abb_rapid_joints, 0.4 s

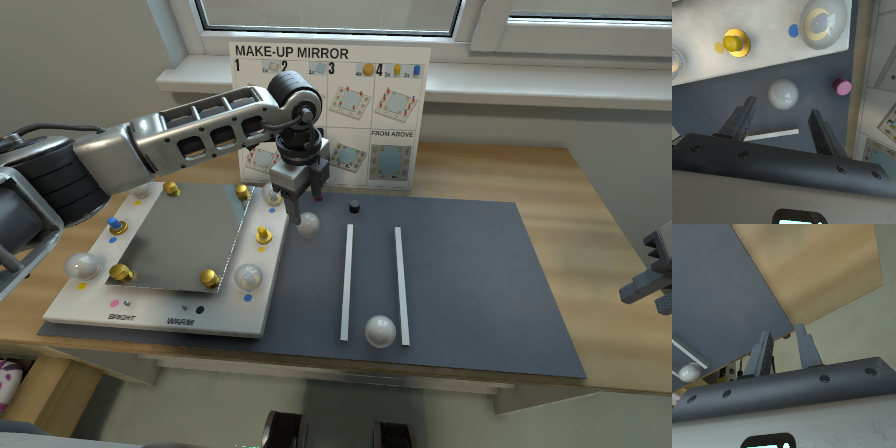R joints 96 94 -103 126 86 -85 50, 301 -384 156, 0 0 -100, -30 -96 0, 30. L joints 68 24 -76 84 -111 93 -57, 483 92 93, 0 0 -100, 92 -40 0, 68. Torso joints 403. Base. Head 5 52. Camera 115 6 509, 61 5 -79, 8 -100 0
T_ROB_R: MoveAbsJ [96.2,94.2,-103.1,126.2,85.5,-84.8,49.6], vmax, fine, tool0;
T_ROB_R: g_MoveTo 30.2;
T_ROB_L: MoveAbsJ [67.8,23.6,-75.6,83.8,-110.7,92.8,-56.6], vmax, fine, tool0;
T_ROB_L: g_MoveTo 68.1;
Set_torso [403.4];
Set_base [0.0,0.0,0.0];
Set_head [4.5,52.0];

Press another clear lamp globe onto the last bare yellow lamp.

T_ROB_R: MoveAbsJ [96.2,94.2,-103.1,126.3,85.5,-84.8,49.5], vmax, fine, tool0;
T_ROB_L: MoveAbsJ [64.8,23.2,-77.4,81.4,-113.1,88.7,-57.8], vmax, fine, tool0;
